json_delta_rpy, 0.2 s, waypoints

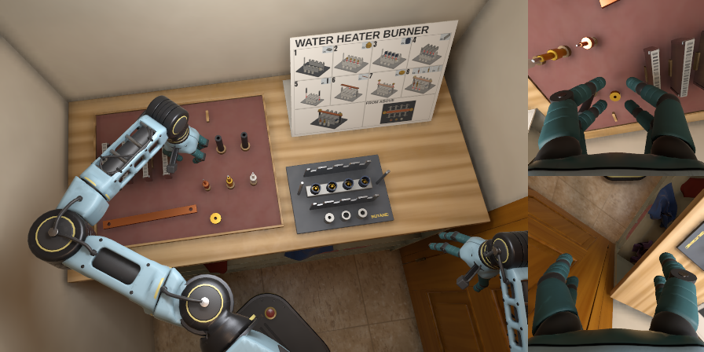R 547 -77 135, 0 0 -100, 0 100 0, 112, tips 19 -66 131, 19 66 131, -19 66 131, -19 -66 131. L 260 577 116, 3 1 -100, -61 79 -1, 26, tips 19 21 131, 19 -21 131, -19 -21 131, -19 21 131. Base. Camera 150 175 1077, 21 22 -95, 73 -68 0

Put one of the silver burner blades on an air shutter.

{"right": {"position": {"x": 0.0, "y": 0.1, "z": 0.0}, "rotation": {"roll": 0.0, "pitch": -0.1, "yaw": 0.0}}, "left": {"position": {"x": -36.0, "y": 55.5, "z": -17.2}, "rotation": {"roll": 0.0, "pitch": 1.7, "yaw": 14.2}, "thumb": {"thumb_x": 0.0, "thumb_y": 0.1, "thumb_z": 0.0}, "index": {"index_x": 0.0, "index_y": -0.1, "index_z": -0.1}, "middle": {"middle_x": 0.0, "middle_y": -0.1, "middle_z": -0.1}, "ring": {"ring_x": 0.0, "ring_y": 0.1, "ring_z": -0.1}}}
